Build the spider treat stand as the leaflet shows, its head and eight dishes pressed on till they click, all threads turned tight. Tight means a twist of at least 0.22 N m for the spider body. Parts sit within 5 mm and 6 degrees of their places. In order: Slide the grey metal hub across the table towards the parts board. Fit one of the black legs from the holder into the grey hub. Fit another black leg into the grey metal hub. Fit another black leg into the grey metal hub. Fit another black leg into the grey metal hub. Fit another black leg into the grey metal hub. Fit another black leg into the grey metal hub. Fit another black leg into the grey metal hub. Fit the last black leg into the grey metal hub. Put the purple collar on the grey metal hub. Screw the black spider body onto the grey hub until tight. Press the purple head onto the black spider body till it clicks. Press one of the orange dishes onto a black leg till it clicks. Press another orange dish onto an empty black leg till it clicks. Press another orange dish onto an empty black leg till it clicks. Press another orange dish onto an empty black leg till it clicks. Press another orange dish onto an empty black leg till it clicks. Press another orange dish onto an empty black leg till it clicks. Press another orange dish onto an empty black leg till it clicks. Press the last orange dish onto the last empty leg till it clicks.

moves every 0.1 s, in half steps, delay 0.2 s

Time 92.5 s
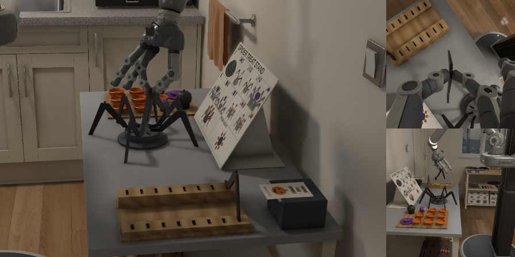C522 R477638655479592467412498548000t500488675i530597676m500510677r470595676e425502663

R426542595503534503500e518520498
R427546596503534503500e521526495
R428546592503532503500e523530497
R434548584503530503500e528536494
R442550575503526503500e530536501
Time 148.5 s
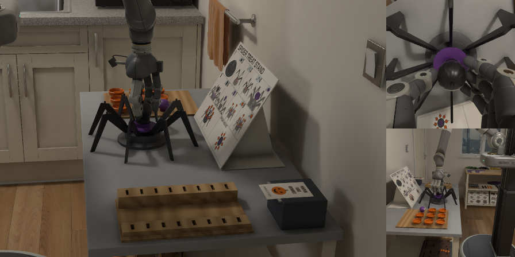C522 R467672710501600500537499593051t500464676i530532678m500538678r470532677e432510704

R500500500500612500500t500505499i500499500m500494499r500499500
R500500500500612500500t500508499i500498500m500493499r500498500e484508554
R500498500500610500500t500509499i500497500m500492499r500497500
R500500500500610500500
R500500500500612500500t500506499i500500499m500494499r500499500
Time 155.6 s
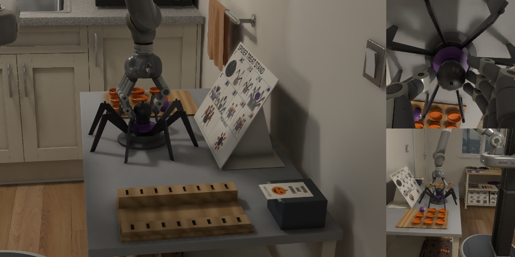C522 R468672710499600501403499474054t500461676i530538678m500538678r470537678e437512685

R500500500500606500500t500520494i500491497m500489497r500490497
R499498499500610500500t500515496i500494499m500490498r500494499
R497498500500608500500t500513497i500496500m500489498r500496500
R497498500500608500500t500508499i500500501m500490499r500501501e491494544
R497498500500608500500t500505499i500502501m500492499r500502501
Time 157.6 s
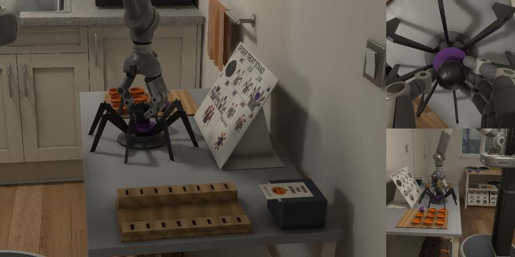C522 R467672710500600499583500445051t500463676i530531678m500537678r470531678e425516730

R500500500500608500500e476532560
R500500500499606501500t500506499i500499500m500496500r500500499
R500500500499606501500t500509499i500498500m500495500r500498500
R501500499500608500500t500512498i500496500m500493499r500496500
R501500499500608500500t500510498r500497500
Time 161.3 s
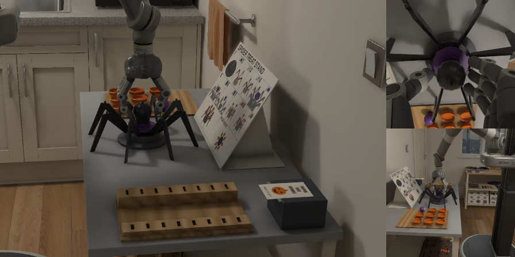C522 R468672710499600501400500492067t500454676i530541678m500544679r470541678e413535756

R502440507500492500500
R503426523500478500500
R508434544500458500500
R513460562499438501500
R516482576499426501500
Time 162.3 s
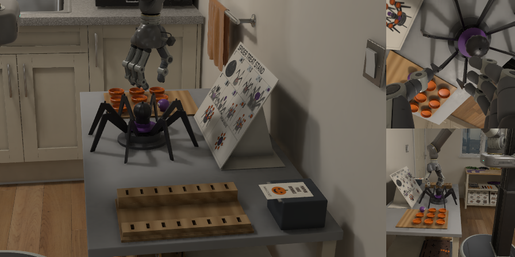C522 R472655732499600500432499426064t500455676i530542678m500542678r470542678e402520755

R514516577501426499500
R516520576501424499500
R516528576501424499500e514524505
R516534576501426499500e517534508
R514546575501430499500
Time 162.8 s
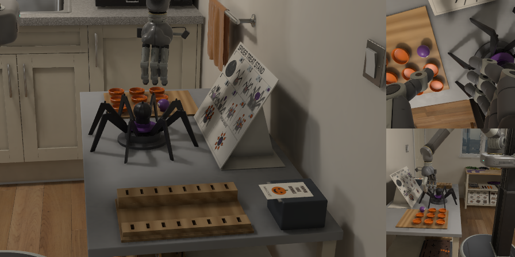C522 R476658754500600499499499400064t500455676i530542678m500542678r470542678e404522756

R513562568501436499500
R510568551503450500500
R506562528503472500500
R503544508501490499500
R499520501
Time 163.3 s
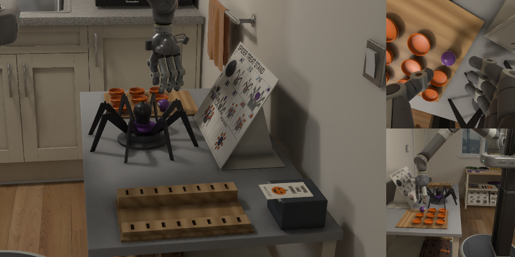C522 R480674773500600500561500420064t500455676i530542678m500542678r470542678e412537758

hold
hold
hold
R501510499t500505500i500495500m500495500r500496500
R503522500
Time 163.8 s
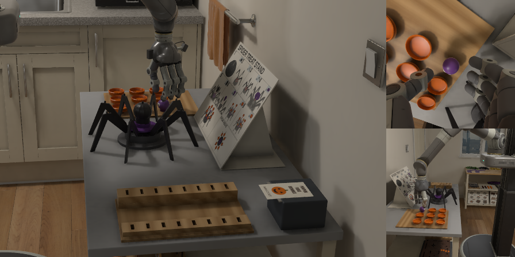C522 R480678774500600500562500422064t500455676i530542678m500542678r470542678e412539758

R503538500t500501500i500500501m500500501r500499500
R503548500t500507499i500497500m500497500r500496500
R499540499t500502500i500499500m500499500r500498500
R500520500t500507499i500496499m500496499r500496499
R500506500t500499500i500499500m500499500r500500499
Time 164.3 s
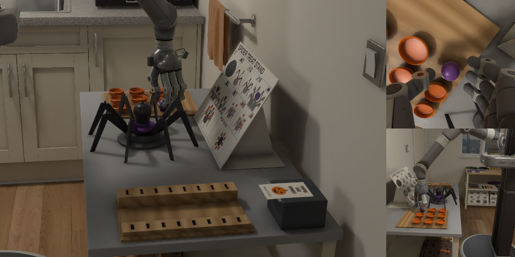C522 R481686774500600500562500422058t500459676i530539678m500540678r470539678e414545759

R500502500r500501500
Ri500501500
hold
Rt500504500i500496500m500496500r500496500
Rt500511500i500489500m500489500r500489500
Rt500507499i500497499m500497499r500497499
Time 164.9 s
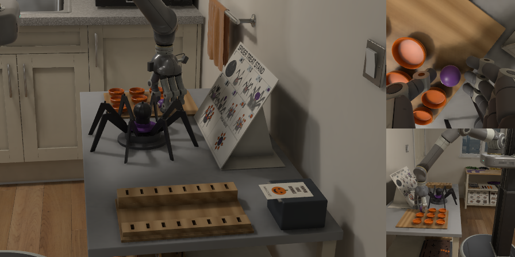C522 R481689774500600500562500422054t500460675i530537678m500537678r470538678e415547759

Rt500501500i500498500m500498500r500498500
Rt500504500i500496500m500496500r500496500
Rt500510498i500494499m500493499r500494499
Rt500521493i500489497m500488497r500489497
Rt500527489i500487496m500485495r500487496
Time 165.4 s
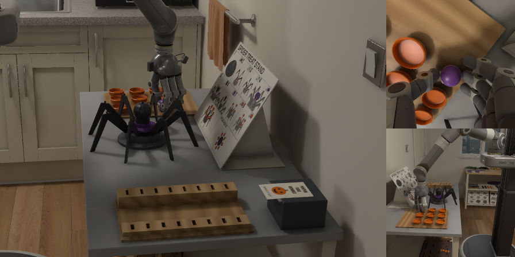C522 R481689774500600500562500422039t500468675i530529678m500530678r470530678e415547759

Rt500522491i500491497m500483495r500491497
Rt500517494i500494499m500477494r500494499
Rt500510498i500499501m500479496r500499501
Rt500508498i500501501m500480496r500500501
Rt500505499i500503501m500482496r500502501
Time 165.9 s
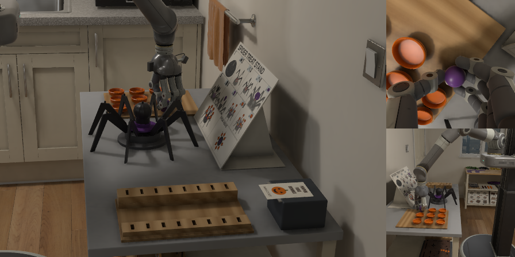C522 R481689774500600500562500422035t500478672i530516674m500536679r470517674e415547759

Rt500502500i500505502m500485497r500505502
R500498500t500500501i500506502m500486497r500506502
R499482499t500499501i500505502m500488498r500506502
R500462497t500499500i500504501m500490498
R507440484500502500500i500503501m500492498r500503501
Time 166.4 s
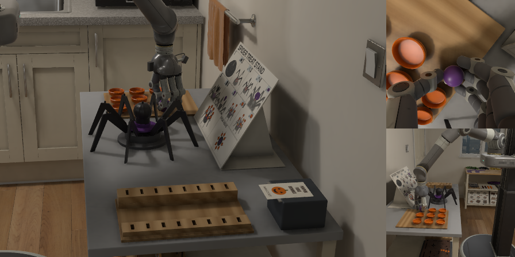C522 R481689774500600500562500422037t500473675i530522677m500533679r470522677e415546759

R515428464500506503500t500501500r500503501
R523424433500510503500t500503499m500492498r500501500
R525428408500514500500t500506498i500499499m500492498r500499499
R517436392500518500500t500507498m500492498
R506442390499520501500t500508498e505444460
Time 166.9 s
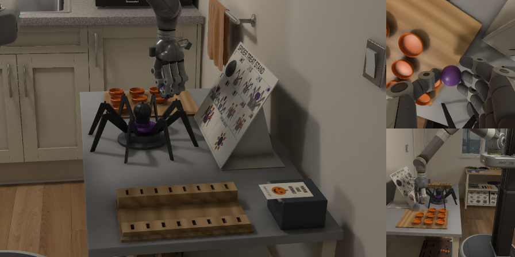C522 R483673766500600500559500419037t500470676i530525678m500530678r470526678e414534754

R495448387499520501500t500509498i500499500m500490498r500499500e501444462
R481452387499520501500i500499500r500498500e498444459
R465458389499520501500i500498500
R454464392499520501500t500507498i500499500m500490498
R443476404499518501500t500505498r500501500
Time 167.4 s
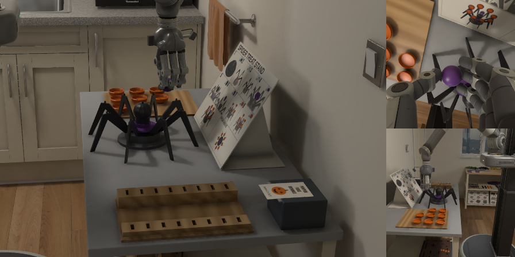C522 R484657736500600501543500410036t500471676i530523677m500531679r470524677e415517742

R439490416499516501500t500504499i500501500m500491498
R449510440499512501500t500503500i500502501m500492498r500502501
R467524465499508501500t500503500
R484520485m500491498
Ri500501500m500493498r500501500
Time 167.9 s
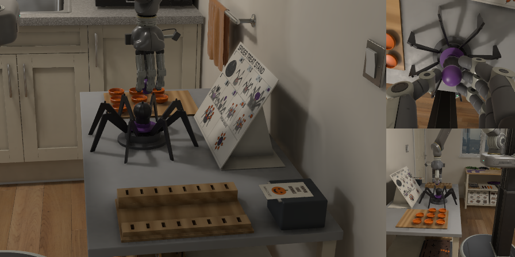C522 R469653712500600501528501404037t500471676i530523677m500531679r470524677e413504731

Rt500503499i500501500
Rt500502499i500502500m500494499r500501500
Rm500495499r500501500
R500504503t500503499i500501500m500494499
R500508503t500506499i500499500m500493499r500499500
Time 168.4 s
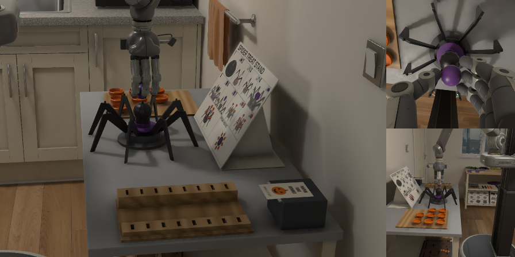C522 R467655710500600500527500404038t500469676i530525678m500530678r470525678e415505731

R500510503t500508497i500497499m500492498r500498499
R500510503
R500510503t500507498i500498500
R499510501m500491498
R500508500t500507498m500490497r500499500
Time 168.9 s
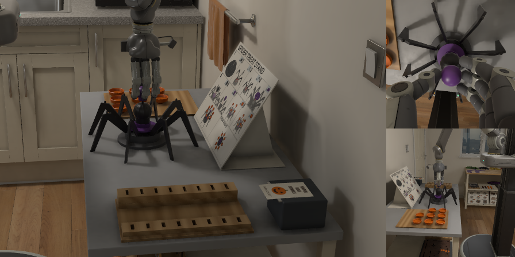C522 R467657711500600500527500404037t500471676i530524677m500531679r470524677e416507731

R500506500
R500506500t500506499m500491498
hold
R500502500
Rt500505499i500501500m500492499r500501501
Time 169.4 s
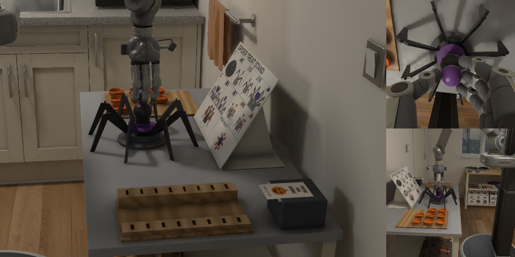C522 R467660711500600500527500404036t500471675i530523677m500531678r470523677e417508731

Rt500504499
Rt500503499m500493498r500502500
Rt500505499m500491498r500500499
Rt500514495i500495498m500486496r500495498
R500500503t500524491i500490497m500481495r500490497
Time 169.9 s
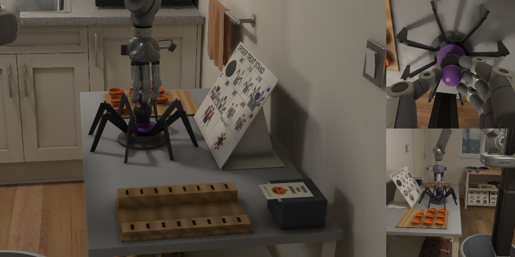C522 R467660711500600500527500404037t500471676i530524677m500531679r470524677e417508731

R499500504t500528488i500488496m500478493r500488496
Rt500526489m500476492
R499502501t500523491i500495498m500471491r500495499
Rt500521492m500467490r500496500
Ri500499500
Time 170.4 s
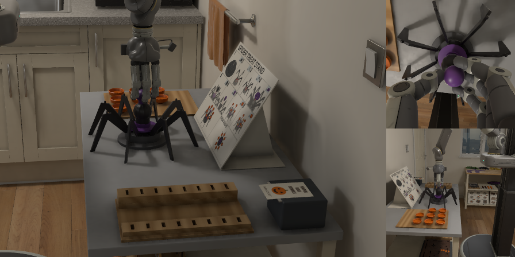C522 R467660712500600500527500404034t500478673i530512673m500535679r470514673e417508732

hold
hold
R500504500
R500506500
R501510499
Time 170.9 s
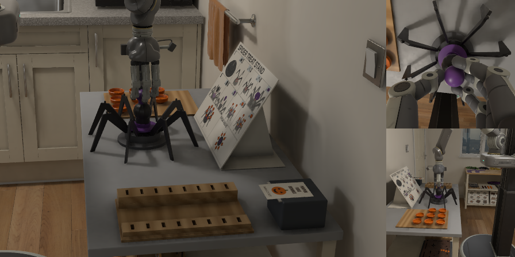C522 R467660712500600500527500404034t500478674i530511673m500535679r470512674e417508732

R501516499
R500516497
R500518497t500524490m500474493r500498499
R500518497
hold
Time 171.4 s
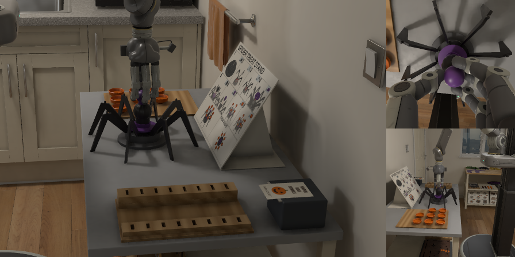C522 R467661712500600500527500404034t500478674i530511673m500535679r470512674e417509732

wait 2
R501508496
R501500496
R500496494
R501492493
hold
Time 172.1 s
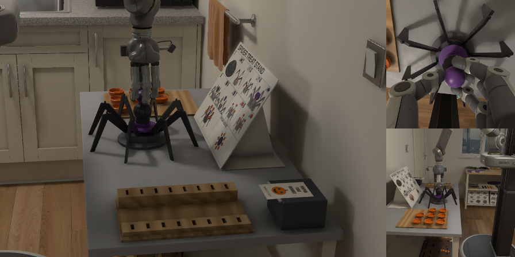C522 R467661712500600500527500404034t500479673i530511673m500536679r470512674e417509732

hold
R503496494t500517492m500479495
R503498494t500506498m500493499r500499500
R501500496t500499500i500501500m500501500r500501500
R501502496t500498500i500502500m500502500r500503500
Rt500498500i500504500m500503500r500504500
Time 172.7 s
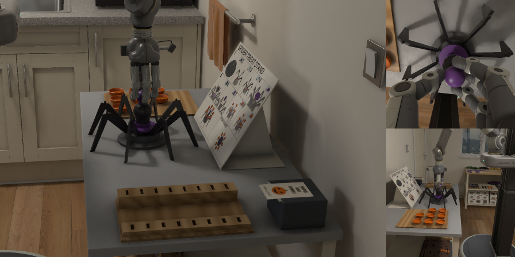C522 R467661712500600500527500404035t500478674i530511673m500536680r470512674e417509732

R501498496t500497500i500505501m500504500r500506501
R500476497t500486501i500520503m500510499r500522503
R500452503500498500500t500475500i500526504m500516498r500529503
R498432523500494500500t500474501i500527504m500515499r500528503
R495428548500488500500t500484500i500520502m500507499
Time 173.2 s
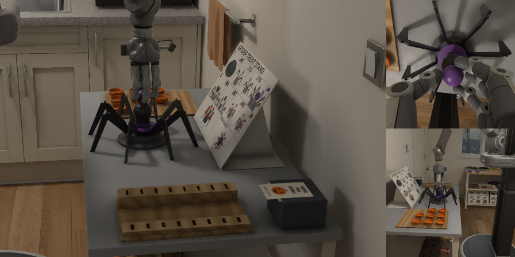C522 R467657712500600500527500404053t500468675i530523675m500544679r470525676e414505731

R493452585500480500500t500494501m500499500
R490482615499474501500t500499500i500506500m500495500r500503500
R489508628499470501500r500502500e466522556
R489526628500470500500
R490542620500472500500
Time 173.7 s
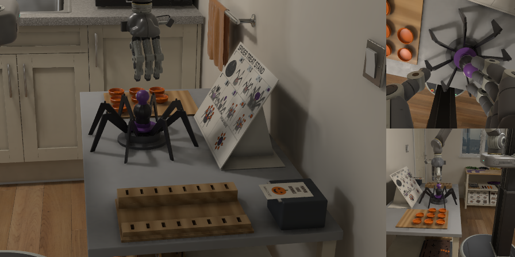C522 R466645729500600500540500408080t500449676i530548678m500552678r470548678e402500737

R490556612500474500500
R491576599503476500500
R493590585503480500500
R496598560501486499500
R497600538501490499500
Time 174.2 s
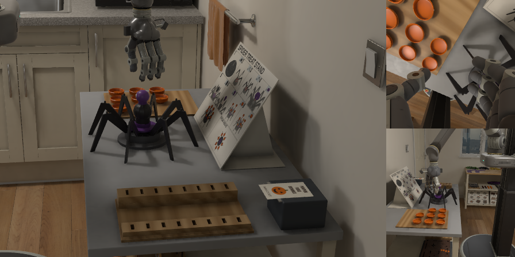C522 R463658761500600499563500422078t500449676i530549678m500550678r470549678e400513752

R499584518
R500562506
R500532500
R500510497
hold
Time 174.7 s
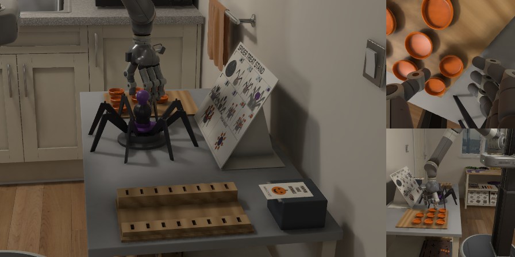C522 R462683770499600499569500427078t500449676i530549678m500550678r470549678e407533759

hold
R503510500t500504500i500496500m500496500r500496500
R503520500t500505500i500495500m500495500r500495500
R501528499t500505500i500495500m500495500r500495500
R501530499t500505500i500495500m500495500r500495500
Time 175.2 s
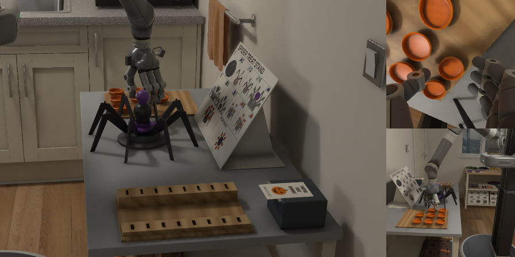C522 R462684771500600500569500427077t500449676i530548678m500549678r470548678e408533759

R501524499t500505500i500495500m500495500r500495500
R500518500t500505500i500495500m500495500r500495500
Rt500505500i500495500m500495500r500495500
R500502500t500505500i500495500m500495500r500495500
Rt500505500i500495500m500494500r500495500
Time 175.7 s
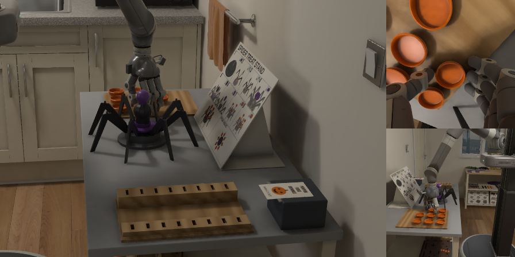C522 R462691770500600500569500427062t500456676i530540678m500541678r470541678e410538760

Rt500505500i500495500m500494500r500495500
Rt500501500i500495500m500499500r500495500
Rt500499500i500495500r500495500
Ri500495500r500495500
Ri500495500r500495500
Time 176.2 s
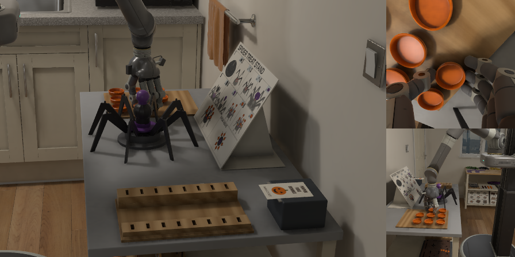C522 R462691770500600500569500427053t500461676i530533678m500537679r470533678e410539760

Ri500495500r500495500
Ri500495500r500495500
Ri500495500r500495500
Ri500495500r500495500
Ri500495500r500495500
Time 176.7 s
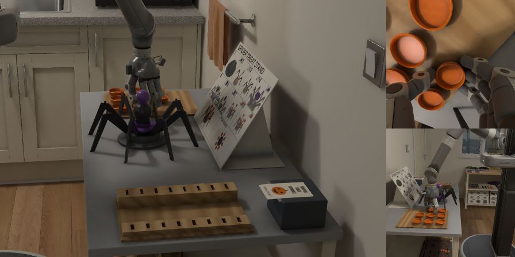C522 R462691770500600500569500427055t500459676i530526678m500537679r470526678e410539760

Ri500495500r500495500
Ri500495500r500500499
R500496500i500495500
R500482500i500499500m500499500r500498500
R499462499t500512497i500495497m500493498r500492498
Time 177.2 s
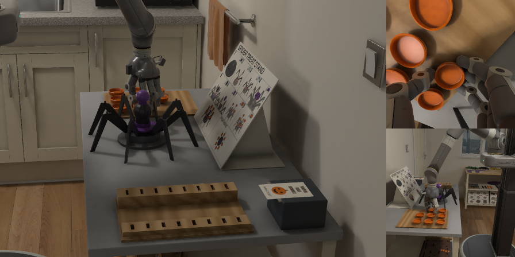C522 R462691770500600500569500427055t500459676i530519678m500537679r470522678e410538760

R497434494t500524494i500490495m500487497r500486496
R493416485t500531490i500486494m500484496r500483494e469432487
R482404466m500484496e464416477
R472402445t500529491i500487496m500482496r500483494e462408464
R467410424i500488496e468408453
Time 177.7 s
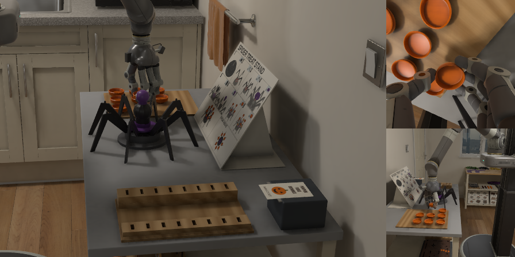C522 R462678769501600500568500427050t500462675i530515677m500535678r470520678e406528758

R464426407499502501500
R467440396497502500500
R471450389
R476460383
R483468379497502500500
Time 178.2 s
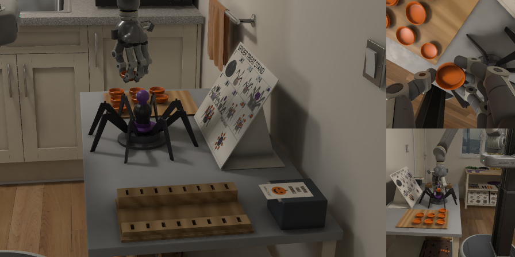C522 R453655748501600500568499427049t500462675i530515677m500535678r470520678e398503744

R490476377
R496484377497502500500
R506492375
R513498377497502500500
R520506378
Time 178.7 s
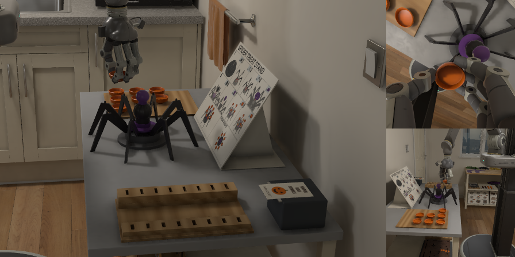C522 R449647715502600499567498426049t500462675i530515677m500535678r470520678e401491724

R526516383
R532534395497500500500
R531548413
R521552446499502499500
R511546474i500489496m500482495r500482493
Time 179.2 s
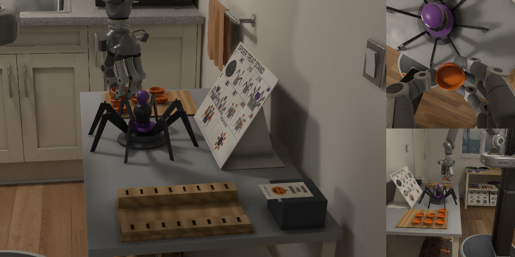C522 R455651683502600498567497425049t500462675i530515677m500535678r470520678e415493706

R504528493
hold
Rt500526492i500490497m500483496r500483494
R499498499499500499500t500521495i500493498m500486497r500486495
Rt500520495i500494498m500487497r500487495
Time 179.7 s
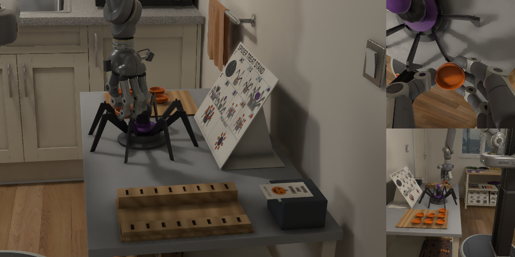C522 R458660675502600497566496425049t500462675i530515677m500535678r470520678e425500699

hold
R500500503
R507504513
R513510521499500501500
R516510527
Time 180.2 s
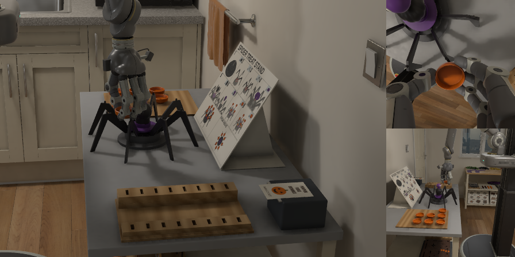C522 R458660675503600497566496425050t500462675i530515677m500535678r470520678e425500699

R515510525500500503500e506516537
R509506514
R502506504500500500500
R501508501
R500510500
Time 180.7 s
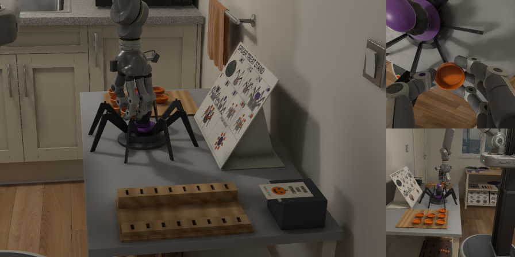C522 R462663681501600496566496425050t500462675i530515677m500535678r470520678e426504706

R500508500
R500506500
hold
hold
R500506500
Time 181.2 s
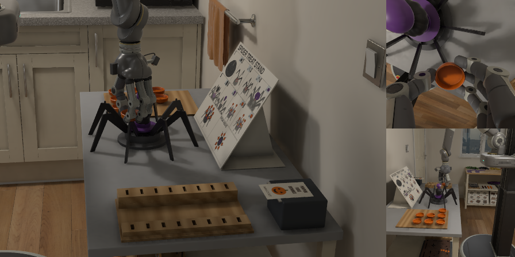C522 R462665681502600496566496425050t500462675i530515677m500535678r470520678e428505706

R500510500
R500514500t500522494m500486497r500486495
R500518500t500525493i500492497m500484496r500484494
R500520500t500528491i500488495r500484495
R499520501t500529491i500487495m500483496
